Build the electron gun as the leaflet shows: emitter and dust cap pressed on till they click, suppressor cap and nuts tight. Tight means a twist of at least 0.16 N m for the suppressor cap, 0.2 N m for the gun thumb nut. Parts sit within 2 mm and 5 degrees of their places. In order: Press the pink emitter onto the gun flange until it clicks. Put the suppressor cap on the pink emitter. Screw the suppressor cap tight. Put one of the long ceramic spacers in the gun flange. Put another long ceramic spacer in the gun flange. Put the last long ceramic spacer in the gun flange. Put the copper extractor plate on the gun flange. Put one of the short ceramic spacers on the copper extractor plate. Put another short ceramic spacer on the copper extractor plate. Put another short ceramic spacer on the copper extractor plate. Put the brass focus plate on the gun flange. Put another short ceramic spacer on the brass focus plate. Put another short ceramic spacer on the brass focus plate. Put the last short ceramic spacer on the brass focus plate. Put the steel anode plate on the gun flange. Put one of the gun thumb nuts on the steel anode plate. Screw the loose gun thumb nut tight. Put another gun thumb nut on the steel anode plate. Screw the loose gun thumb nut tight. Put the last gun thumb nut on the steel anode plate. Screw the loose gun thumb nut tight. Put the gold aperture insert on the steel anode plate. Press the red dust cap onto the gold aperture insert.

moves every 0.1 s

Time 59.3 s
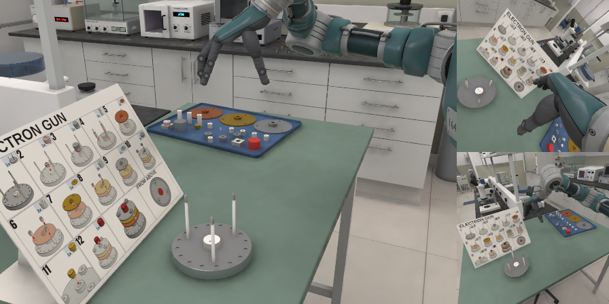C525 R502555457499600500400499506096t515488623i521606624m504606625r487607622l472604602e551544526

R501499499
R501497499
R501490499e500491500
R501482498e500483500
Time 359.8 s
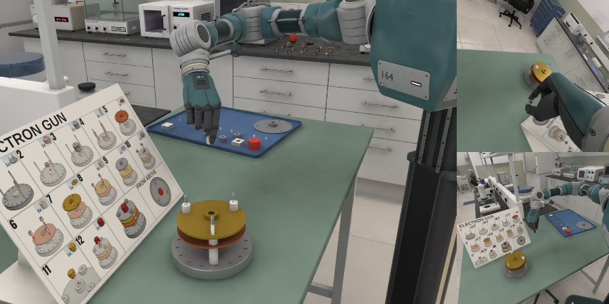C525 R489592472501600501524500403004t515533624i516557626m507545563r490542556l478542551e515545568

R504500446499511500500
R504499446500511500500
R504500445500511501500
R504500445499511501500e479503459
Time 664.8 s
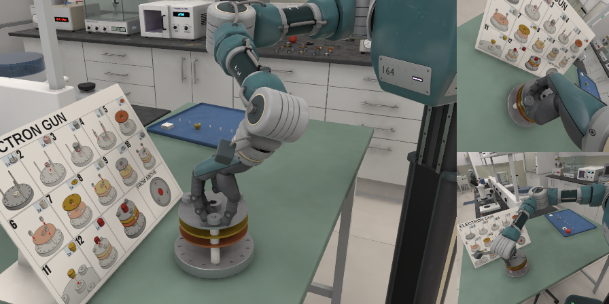C525 R492602410500600500418500557025t515525623i525565625m506565625r490543556l478542551e501534475

R502500499500468500500t500499501i498506499m500504500r500498506l500499503
R501499499500456500500i499505500r500499504l501498506
R501499500499451501500i500501501r500500503
R501499500499449501500r500501504
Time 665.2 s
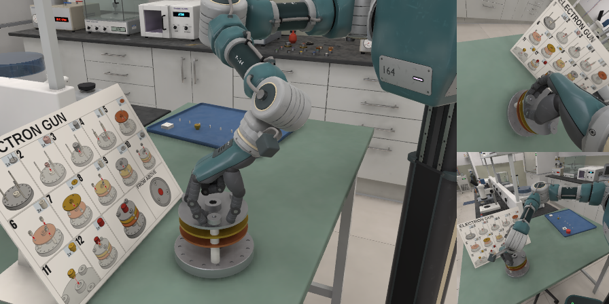C525 R493602410500600500400500501032t515524624i523571625m506569625r490540561l478539557e497531487

R501499500499449500500i501498500l500500502e490490544
R501499500499449500500r500500502l500500502
R501499500499449501500i500499500r500500502e495494540
R501499500499451501500r500499501
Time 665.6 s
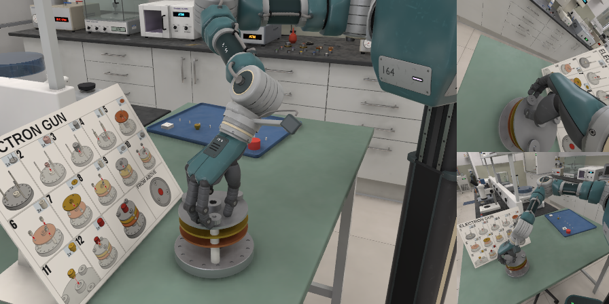C525 R493602411500600501428500431031t515524624i524569625m506569625r490541565l478539559e493527505

R501499499499458500500r500499501e500488519
R501499499499466500500
R501499499499470500500
R501499499499471500500
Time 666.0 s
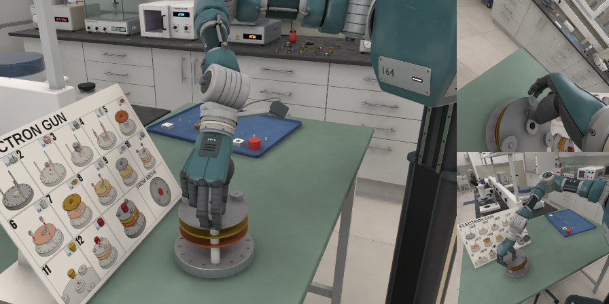C525 R493603411500600501476501403031t515524624i524569626m506569625r490540566l478539560e494523510

R499499499499473500500
R500500499499473501500e498527507
R501500500500472501500
R501500501500467500500e501552501
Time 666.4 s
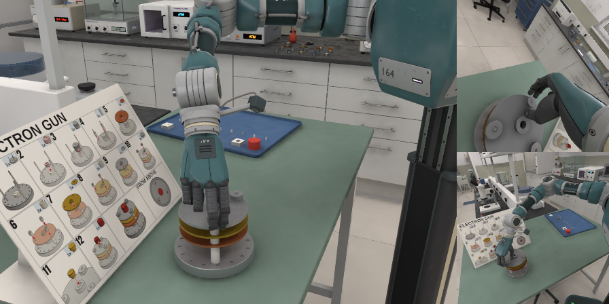C525 R492603410500600500517500401031t515524624i524569626m506569625r490540566l478539560e493531512

R501499500500462500500e504555491
R501502501500458500500
R502501499500453501500
R502501499500450501500
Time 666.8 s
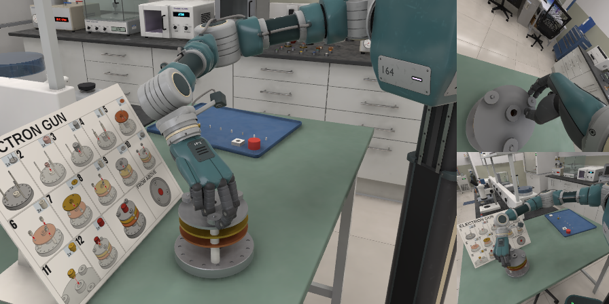C525 R492602410500600500572499431031t515524624i524569626m506569625r490540566l478539560e495547503

R503501499500449501500e511500447
R503500499500459501500
R502500499501478501500
R501500501
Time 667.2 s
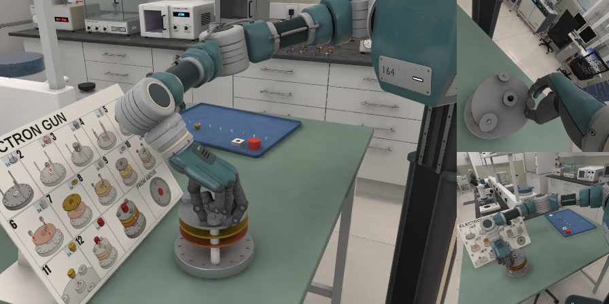C525 R493602410501600499598499480030t515524624i524569626m506569625r490540566l478539560e498547486

hold
hold
hold
R501500499500501500500t500502500i500497500m500498500
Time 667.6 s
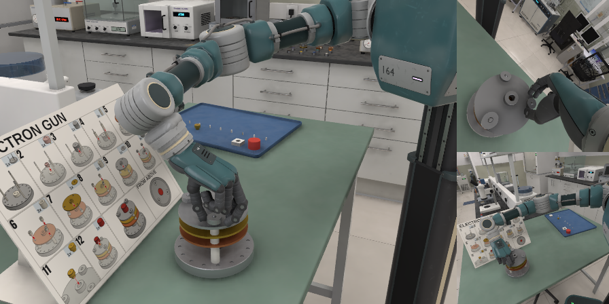C525 R493602410500600500598500481030t515524624i524569626m506569625r490540566l478539560e498547486

R501500499500502500500t500505500i500494500m500495500
R501500500500503500500
R502500500500503500500t500505500i500494500m500495500
R502500500500503500500t501500500i500494500m500495500
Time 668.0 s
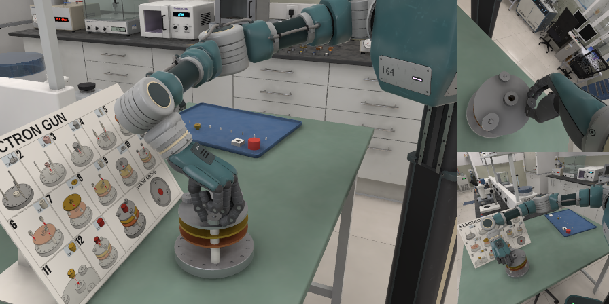C525 R492602410500600500597500477021t514527625i524562626m506564625r490540566l478539560e498547487

R502500500500505500500t501500500i500494500m500495500
R502500500500510500500i500494500m500499500
R501500500500518500500i500494500m500501500e495499518
R500500500500532500500t501505499i500498499m500497499
